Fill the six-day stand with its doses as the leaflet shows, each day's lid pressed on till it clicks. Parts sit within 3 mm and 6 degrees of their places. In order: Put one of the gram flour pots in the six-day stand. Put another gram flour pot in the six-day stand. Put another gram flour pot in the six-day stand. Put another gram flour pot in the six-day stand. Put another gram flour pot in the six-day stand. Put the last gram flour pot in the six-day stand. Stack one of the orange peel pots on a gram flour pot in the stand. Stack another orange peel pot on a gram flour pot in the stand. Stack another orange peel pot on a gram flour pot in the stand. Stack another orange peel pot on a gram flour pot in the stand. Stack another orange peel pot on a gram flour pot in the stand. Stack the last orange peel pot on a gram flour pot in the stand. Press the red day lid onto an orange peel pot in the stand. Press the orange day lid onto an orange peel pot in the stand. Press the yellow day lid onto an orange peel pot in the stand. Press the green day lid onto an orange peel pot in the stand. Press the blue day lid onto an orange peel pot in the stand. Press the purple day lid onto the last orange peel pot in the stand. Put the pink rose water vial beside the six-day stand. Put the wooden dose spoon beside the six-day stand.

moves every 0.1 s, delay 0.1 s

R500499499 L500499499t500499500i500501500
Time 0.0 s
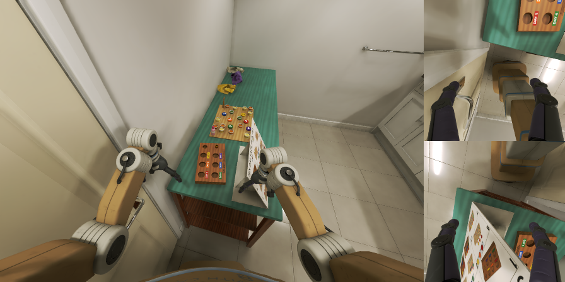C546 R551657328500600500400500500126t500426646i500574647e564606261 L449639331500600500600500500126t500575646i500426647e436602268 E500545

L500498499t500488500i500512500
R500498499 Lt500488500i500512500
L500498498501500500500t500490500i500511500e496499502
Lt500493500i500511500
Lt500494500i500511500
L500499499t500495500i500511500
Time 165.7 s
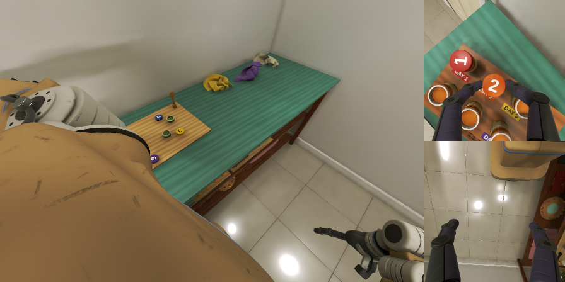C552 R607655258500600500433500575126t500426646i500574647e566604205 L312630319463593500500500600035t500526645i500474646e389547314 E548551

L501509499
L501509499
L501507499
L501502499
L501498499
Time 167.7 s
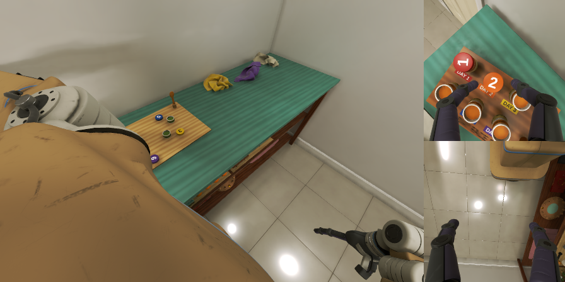C552 R607655258500600500433500575126t500426646i500574647e566604205 L313624320464593501502500600061t500539646i500462646e391543318 E548551

L550489520500502499500
L552492521499503499500
L552494521499503498500
L552495520499503498500
L551495520500502498500
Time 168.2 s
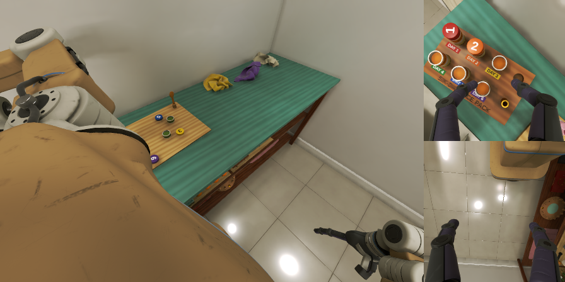C552 R607655258500600500433500575126t500426646i500574647e566604205 L338618330464593502505499600061t500539646i500461647e412536343 E548551

L552495520500502498500
L551496520499503498500
L552497521499503498500
L552497521499503498500
L552498521500503498500
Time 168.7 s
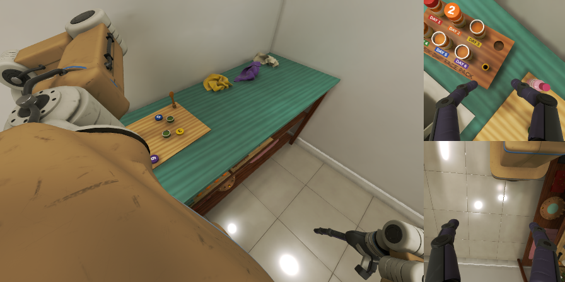C552 R606655258500600500433500575126t500426646i500574647e566604205 L365616342466594504510499599061t500539646i500461647e436531354 E548551

L550501520500502498500
L550504520499502499500
L551506521499503499500
L551506521500503498500
L550506520500503498500
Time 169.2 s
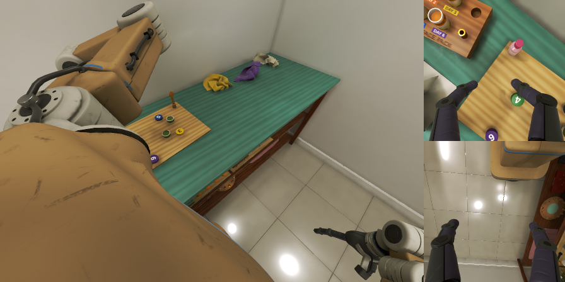C552 R606655258500600500433500575126t500426646i500574647e565604205 L393618353468594505515500599061t500539646i500461647e464529356 E548551

L550507520500503499500
L551507520500503499500
L549507520500502499500
L550508520500502499500
L549508520500503499500
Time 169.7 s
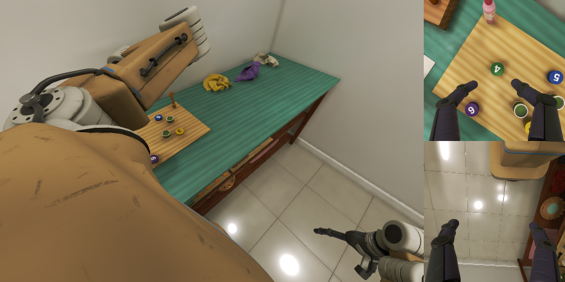C552 R606655258500600500433500575126t500426646i500574647e565604205 L419622365470595506520500598061t500539646i500461647e487530348 E548551

L549508520500503498500
L550509520500503498500
L549509520500503499500
L547510519500503499500
L540512516
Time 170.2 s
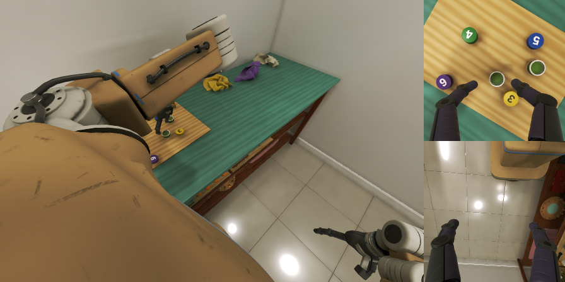C552 R606655258500600500433500575126t500426646i500574647e565604204 L446627376471596507525500597061t500539646i500461647e501532339 E548551

L530513512500502499500
L517508506
hold
hold
hold
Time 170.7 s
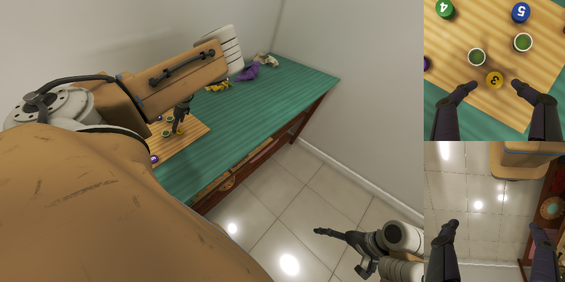C552 R606655258500600500433500575126t500426646i500574647e565604204 L459633382472596507528501596061t500539646i500461647e504535337 E548551

hold
hold
hold
L499498499
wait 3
L500509498t500495500i500505500
L500519498
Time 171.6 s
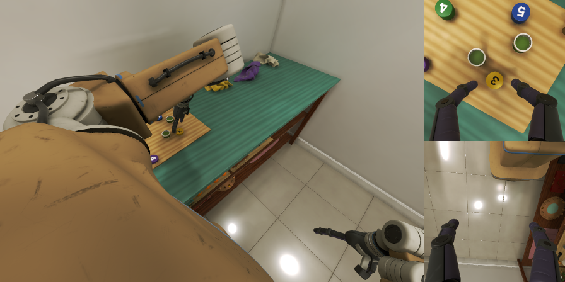C552 R606655258500600500433500575126t500426646i500574647e565604204 L459633382473596508528500596061t500539646i500461647e504535337 E548551

L500522499t500495500i500505500
L500519499t500495500i500505500
L500512498t500495500i500505500
Lt500495500i500505500
Lt500495500i500505500
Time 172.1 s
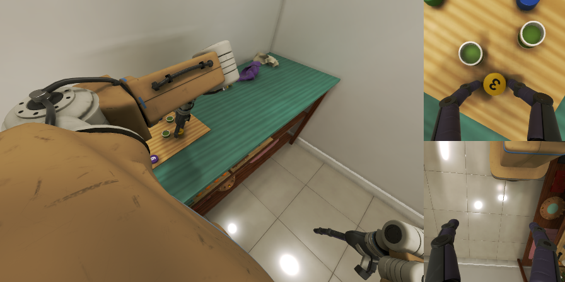C552 R606655258500600500433500575126t500426646i500574647e565604204 L459643382472596507528501596046t500531646i500468647e502542338 E548551

Lt500495500i500505500
Lt500495500i500505500
L500498499t500498499i500504499
Lt500495499i500509498
Lt500494498i500511497
L500495499t500493498
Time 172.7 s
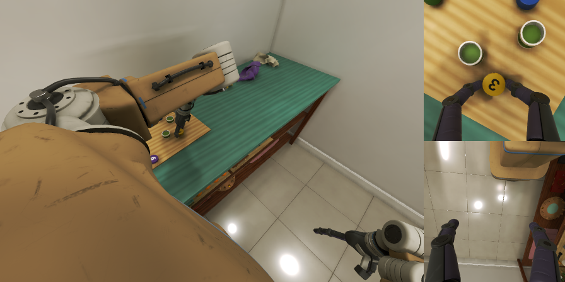C552 R606655258500600500433500575126t500426646i500574647e565604204 L459643382473596508528500596037t500527646i500473647e502542338 E548551

L499482498
L496470496t500493498
L482468488e501477500
L467474480500499500500
L457481476500498500500
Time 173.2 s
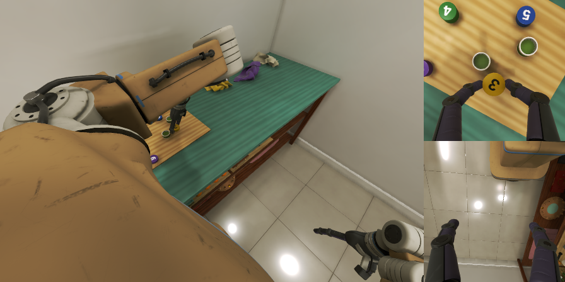C552 R606655258500600500433500575126t500426646i500574647e564604204 L454632379473596508528500596036t500526646i500473646e503535338 E548551

L453486474500498500500
L452490474500498500500
L452491474
L451491474499498501500
L451491475e466498519
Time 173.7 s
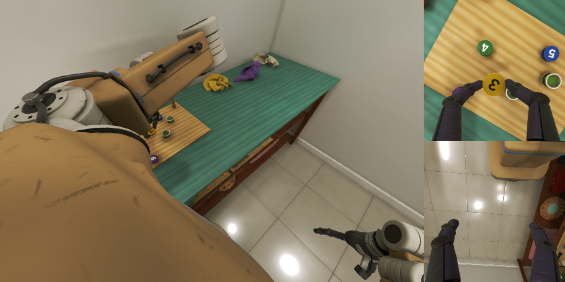C552 R606655258500600500433500575126t500426646i500574647e565604205 L429626366473596508525499597036t500526646i500473646e495533344 E548551

L450491476500498500500
L450492477500498500500
L449493477
L449493478500498501500
L449493480
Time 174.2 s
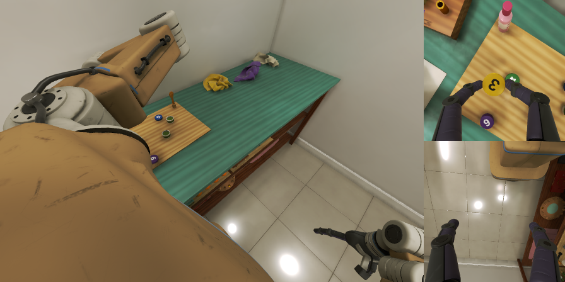C552 R606655258500600500433500575126t500426646i500574647e565604205 L402623354472596506522500598036t500526646i500473646e473532354 E548551

L449494480500498500500
L448494481
L447495482
L448495483501498501500
L448496483
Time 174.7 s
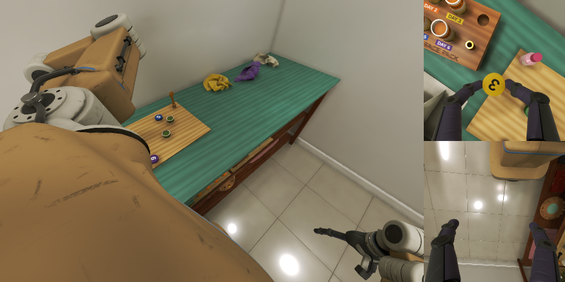C552 R606655258500600500433500575126t500426646i500574647e565604205 L375621345472596505519500598036t500526646i500473646e444534356 E548551

L447496484
L448497485500499500500
L447497486500498500500
L446498486501498501500
L446498488501498501500
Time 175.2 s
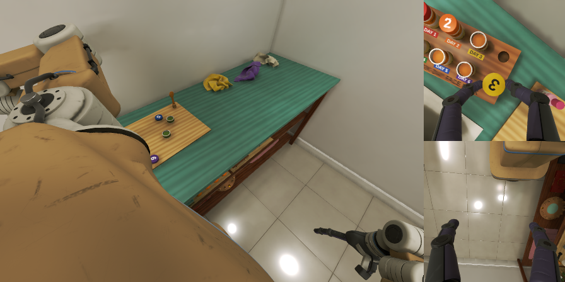C552 R607655258500600500433500575126t500426646i500574647e566604205 L347620337473596504516501599036t500526646i500473646e418536347 E548551

L448499490
L457503492501499501500
L467506493
L481504496
hold
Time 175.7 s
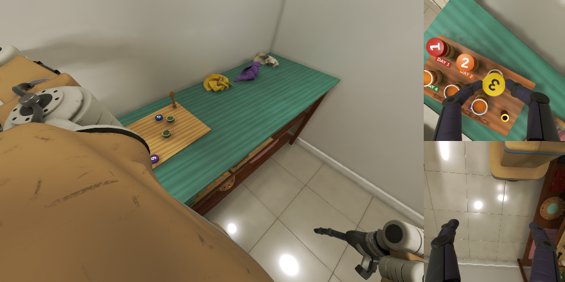C552 R607655258500600500433500575126t500426646i500574647e566604205 L324622333472596503514501599036t500526646i500473646e396540327 E548551

hold
L501499501501500501500
hold
hold
hold
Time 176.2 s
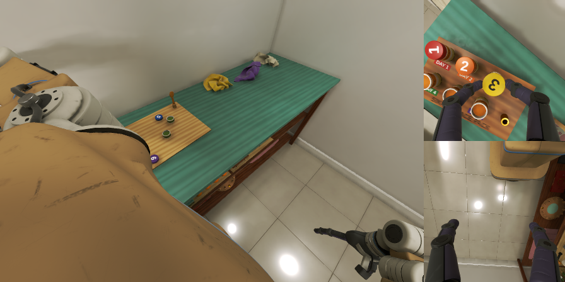C552 R607655258500600500433500575126t500426646i500574647e566604205 L323622333471596504514500599036t500526646i500473646e395541325 E548551

hold
hold
L501499498
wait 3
L501507500500500499500t500488497i500518495
L501515500t500481494i500527490
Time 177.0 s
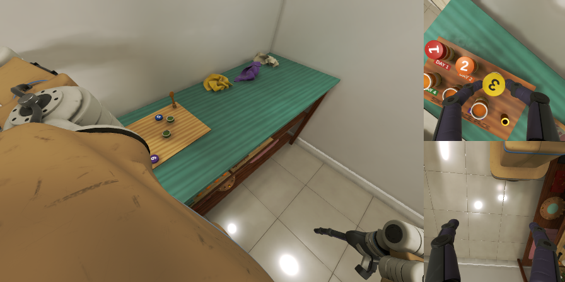C552 R607655258500600500433500575126t500426646i500574647e566604205 L324623333471596504514500599036t500526646i500473646e395541326 E548551

L500516500t500480493i500529489
L500512500t500480493i500530489
L501506498
L501501498
hold
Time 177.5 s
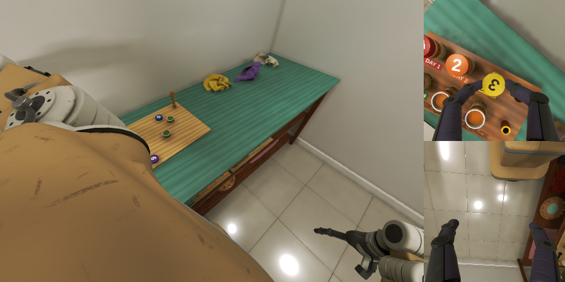C552 R607655258500600500433500575126t500426646i500574647e566604205 L324629334472596504514500599035t500525646i500474646e394544324 E548551

hold
L500503499
L500506499
L500508499
L500509499
L500509499
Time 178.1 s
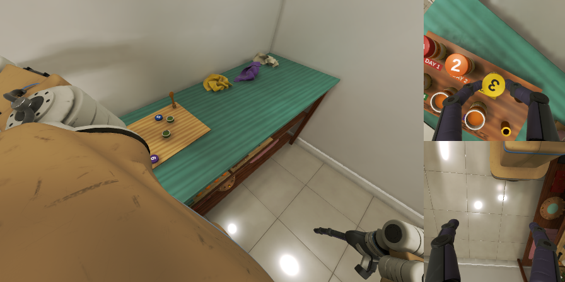C552 R606655259500600500433500575126t500426646i500574647e565604205 L323630334471596504514500599034t500525645i500474646e393544323 E548551

hold
L501503499
L501498499
L501498499
hold
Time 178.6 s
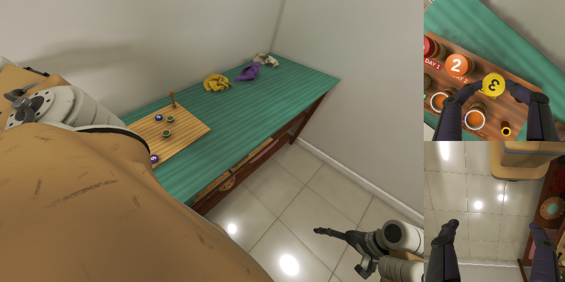C552 R606655258500600500433500575126t500426646i500574647e566604205 L323630334472596504514500599035t500525646i500474646e394544323 E548551

hold
hold
L500499499501499500500t500485495i500523492
L500498499501497500500t500495499i500508499
L500498499500497500500t500501500i500499500
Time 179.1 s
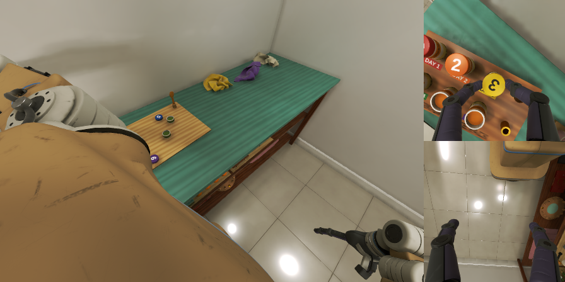C552 R607655258500600500434500575126t500426646i500574647e566604205 L324630334472596504513500599035t500525646i500474646e394544324 E548551

L500498499500497500500t500503500i500497500
L501497498500497500500t500505500i500496500
L501494498t500513500i500488500
L502484499500501500500t500511500i500490500
L507474500500503500500t500507500i500493500
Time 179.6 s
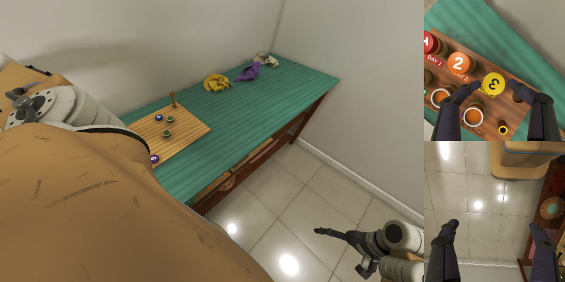C552 R607655258500600500433500575126t500426646i500574647e566604205 L324628334472596502509500600054t500536646i500465647e394543324 E548551

L523474506500498500500i500498500
L540480511500491500500
L550486515500487500500
L551490516500486499500
L550493516500486499500
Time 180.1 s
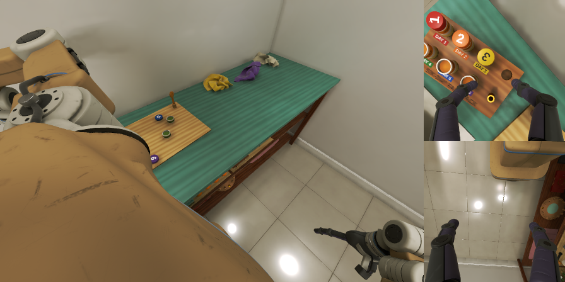C552 R607655258500600500433500575126t500426646i500574647e566604205 L341618339471596500497499600062t500540646i500461647e410537341 E548551

L550494516499485499500
L551495517499485499500
L551496518500485499500
L550498519500485498500
L549500519499485498500e541495508
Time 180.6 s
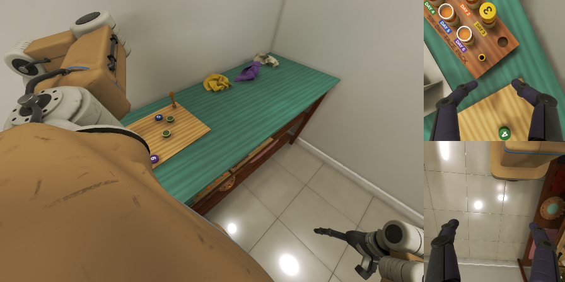C552 R606655258500600500433500575126t500426646i500574647e566604205 L367616348472596493471499596062t500540646i500461647e435532354 E548551

L548504519499486499500e541498506
L547509519500486500500
L545514518500487499500
L543518519500487499500
L543520519500487499500
